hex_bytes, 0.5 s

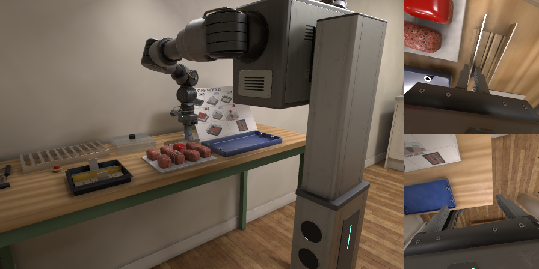R 424 74 1372, 0 100 0, 80 0 60, 110. L -73 312 1149, 0 100 0, -54 0 84, 14. Base. Camera 1237, 0 25 97, 100 2 0

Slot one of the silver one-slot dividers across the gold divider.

8008008008008008000007FE80689D800800800DEF800800800
